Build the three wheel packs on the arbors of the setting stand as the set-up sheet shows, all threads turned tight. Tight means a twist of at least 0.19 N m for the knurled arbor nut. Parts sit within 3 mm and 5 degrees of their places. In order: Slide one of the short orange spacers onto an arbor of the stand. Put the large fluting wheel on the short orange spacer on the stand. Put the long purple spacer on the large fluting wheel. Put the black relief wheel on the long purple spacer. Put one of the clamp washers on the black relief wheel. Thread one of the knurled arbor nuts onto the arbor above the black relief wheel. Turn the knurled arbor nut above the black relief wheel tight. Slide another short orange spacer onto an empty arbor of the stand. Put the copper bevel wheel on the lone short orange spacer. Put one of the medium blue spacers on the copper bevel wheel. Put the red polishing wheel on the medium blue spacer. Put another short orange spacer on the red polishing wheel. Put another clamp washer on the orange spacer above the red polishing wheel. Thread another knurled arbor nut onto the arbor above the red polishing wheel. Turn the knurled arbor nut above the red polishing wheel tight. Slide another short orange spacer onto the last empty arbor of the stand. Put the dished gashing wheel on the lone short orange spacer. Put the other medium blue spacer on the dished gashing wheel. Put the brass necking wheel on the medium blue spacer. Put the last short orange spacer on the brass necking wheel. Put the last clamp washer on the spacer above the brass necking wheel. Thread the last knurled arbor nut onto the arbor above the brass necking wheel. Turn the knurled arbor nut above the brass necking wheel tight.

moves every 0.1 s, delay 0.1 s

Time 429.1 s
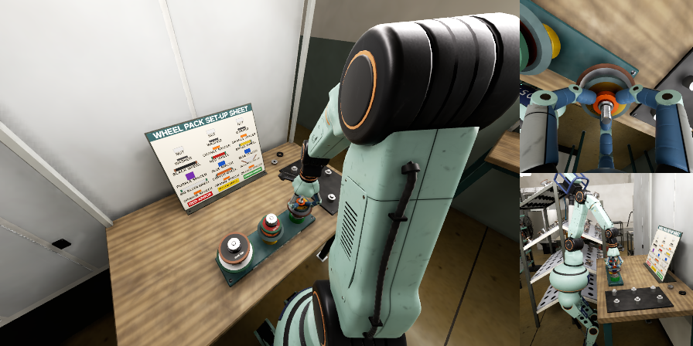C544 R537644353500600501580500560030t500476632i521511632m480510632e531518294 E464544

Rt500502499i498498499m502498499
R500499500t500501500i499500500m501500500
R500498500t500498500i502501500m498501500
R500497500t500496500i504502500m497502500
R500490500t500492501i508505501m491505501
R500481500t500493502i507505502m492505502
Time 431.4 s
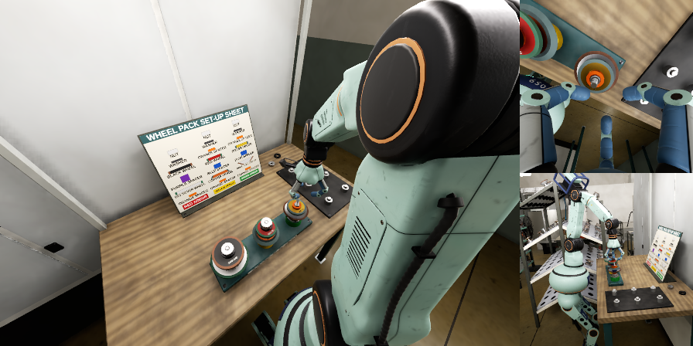C544 R537628353501600500580500560051t500467634i529517634m471517634e530515282 E464544

B502473500
B502471500
B502469500
B503466500
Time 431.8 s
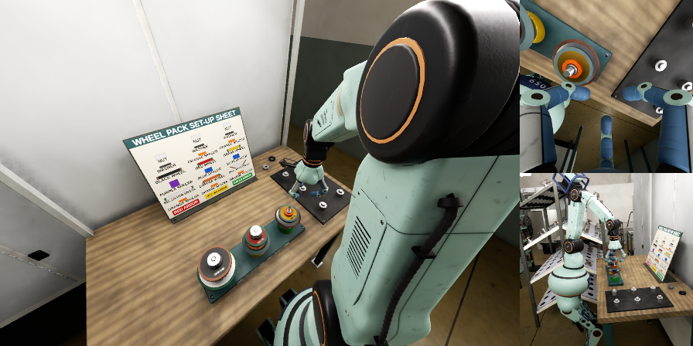C544 R537628353501600500580500560051t500467634i529517634m471517634e530515282 E464544

B503465500
B503463500
B503462500
B503462500
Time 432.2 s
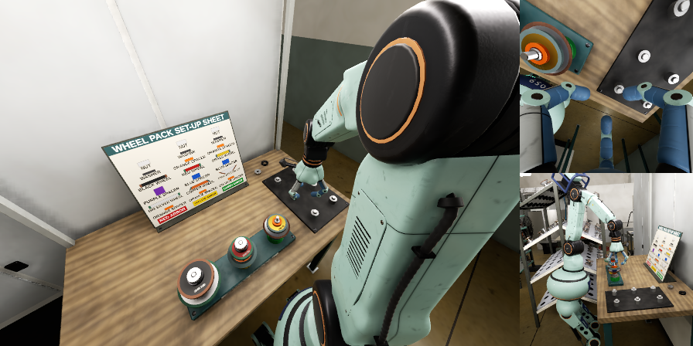C544 R537628353501600500580500560051t500467634i529517634m471517634e530515281 E464544

B503462500
B503462500
B503463500
B502465500
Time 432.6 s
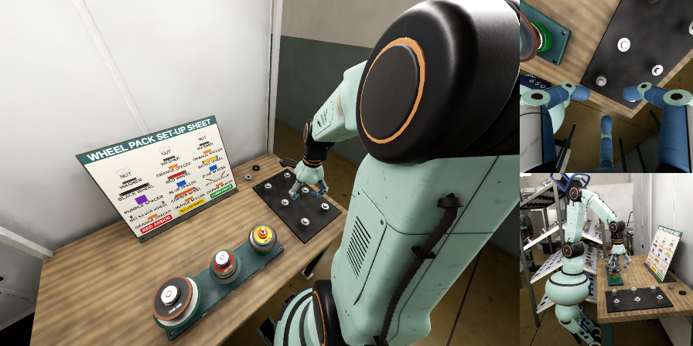C544 R537628353501600500580500560051t500467634i529517634m471517634e530515281 E464544

B502467500
B503469500
B503470500
B502473500
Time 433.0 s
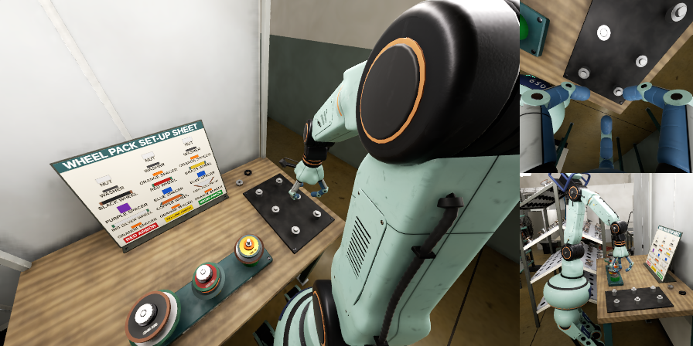C544 R537628353500600500580500560051t500467634i529517634m471517634e530515282 E464544

B502476500
B501479500
B501483500
B501487500
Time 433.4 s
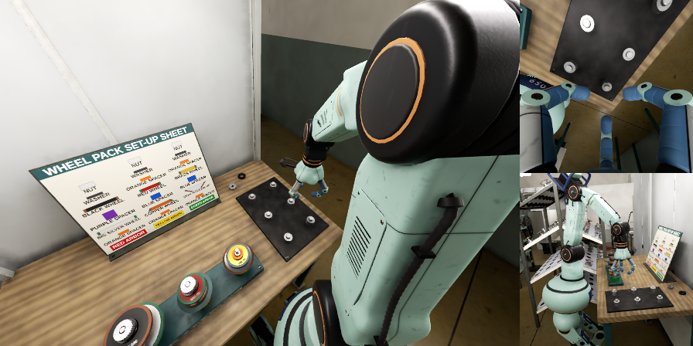C544 R537628353500600500580500560051t500467634i529517634m471517634e530515282 E464544

B501490500
B501494500
hold
hold
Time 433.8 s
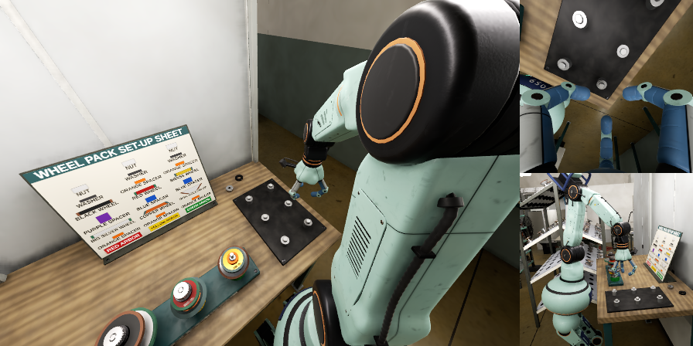C544 R537628353500600500580500560051t500467634i529517634m471517634e531515282 E464544

hold
hold
hold
E503502
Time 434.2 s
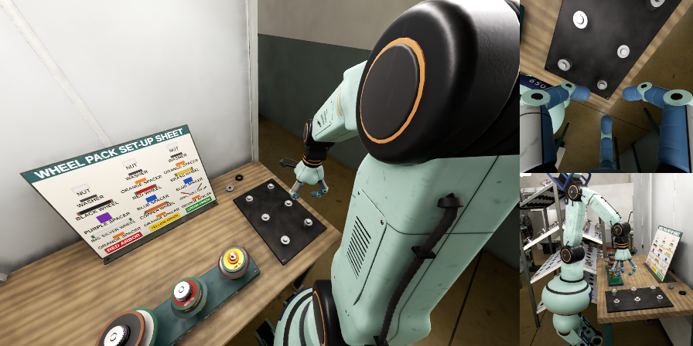C544 R537628353500600500580500560051t500467634i529517634m471517634e531515283 E464544

E521511
E550527
E578542
E591549
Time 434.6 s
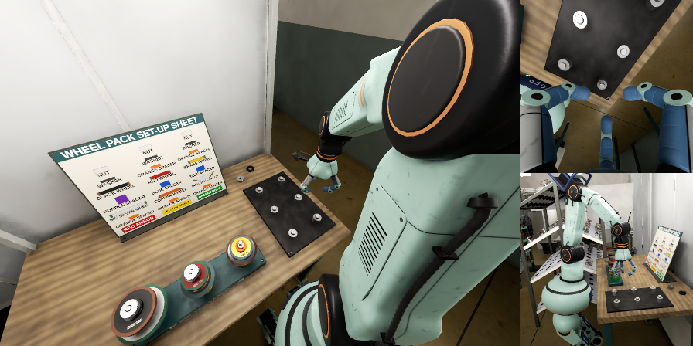C547 R551627348500600500587500550051t500467634i529517634m471517634e537513279 E471548

E581543
E553528
hold
hold
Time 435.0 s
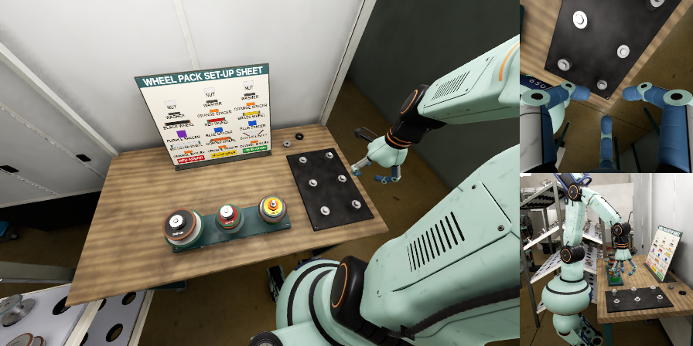C557 R585623326500600500598500520051t500467634i529517634m471517634e551510265 E489557

hold
hold
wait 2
R496504511500496500500t500499503i504502506m496502506
R491509524500491500500t500497505
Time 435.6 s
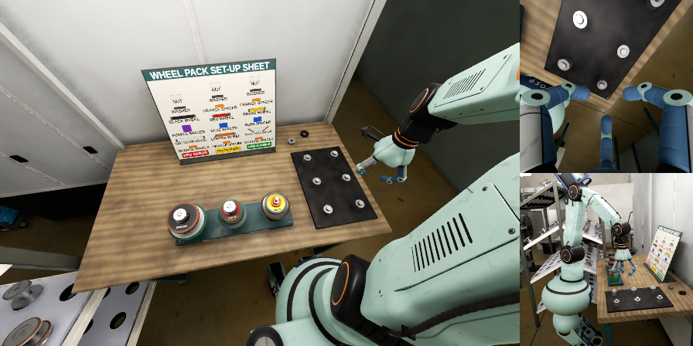C558 R587623324500600500598500518051t500467634i529517634m471517634e551510264 E490558

R487514535500487500500t500497504i503501504
R485517542500484500500
R483519546500483500500
R483519547501483500500
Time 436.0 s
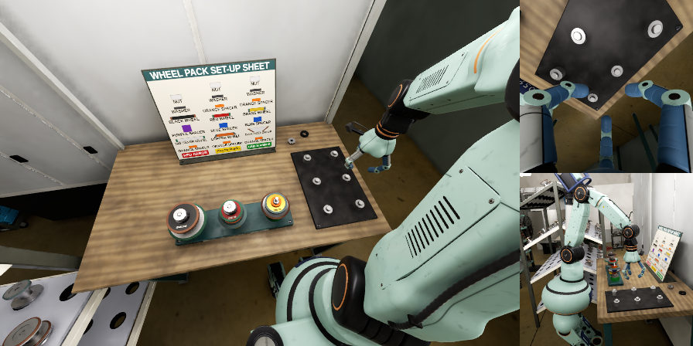C558 R582629339501600499593500536059t500464639i533519640m467519640e554514276 E490558

R482519547501482501500
R482518547501482501500t500499501
R483518548501482500500
R483519547501482500500
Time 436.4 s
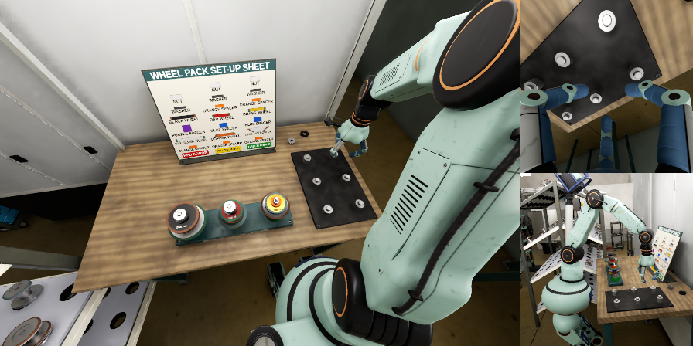C558 R574637359500600499580500560059t500463639i533519640m467519640e556522293 E490558

R483519547501482500500
R483518546501483500500
R483519547501483501500
R483519547501483501500
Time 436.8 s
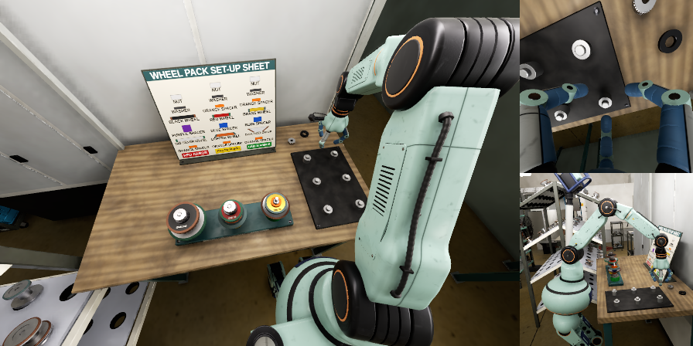C558 R567645380501600499561500579060t500462640i533519640m467519640e554535309 E490558

R483518547501482500500
R483518546501482500500
R484518545501483500500
R485518541501485500500
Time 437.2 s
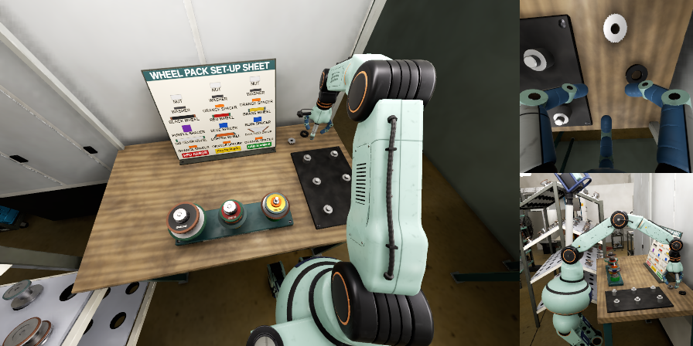C558 R559653401501600499538501592060t500462640i533519640m467519640e552554323 E490558

R489517531501488500500
R493515520501492500500
R497508510501496500500
hold
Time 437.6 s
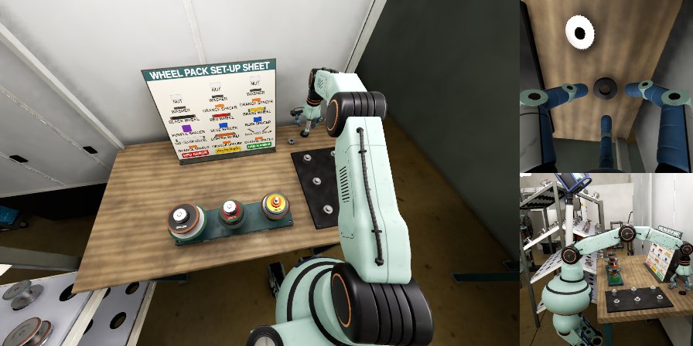C558 R554660414501600499521501598060t500462640i533519640m467519640e550573332 E490558

hold
hold
R502507497501500501500
R504513494
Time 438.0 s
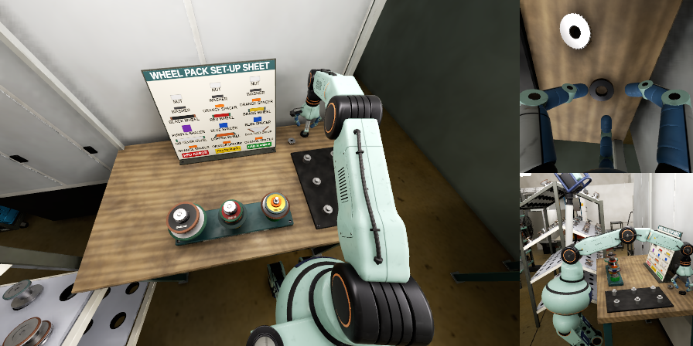C558 R554661415501600500520500598060t500462640i533519640m467519640e550574332 E490558

R503509495
hold
hold
hold
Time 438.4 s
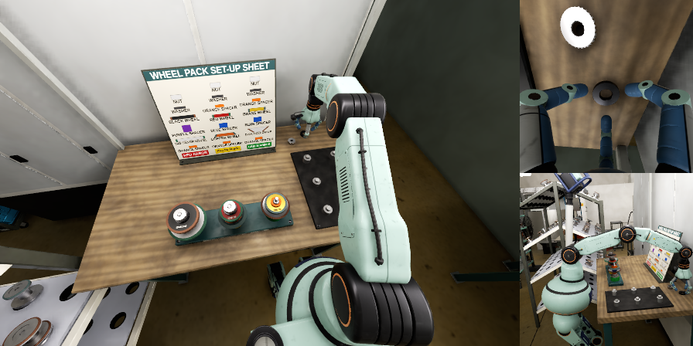C558 R555665414500600500520500598060t500462640i533519640m467519640e551573332 E490558

hold
R500507500t500504496i496498494m504498494
R500513500t500505494
R500514501i496498494m504498494
R500511501i496498497m504498497
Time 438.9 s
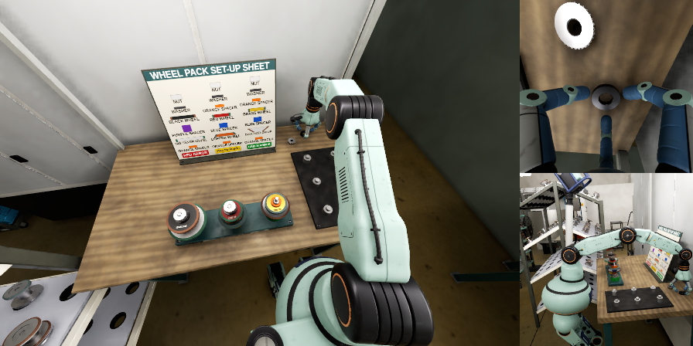C558 R555668414500600500519500598051t500467635i529517634m471517635e551574332 E490558

R500507500t500500499i496498499m504498499
R500503500t500501499i496498500m504498500
Rt500502500i496498500m504497500
R500502500t500504500i496497500m505497500
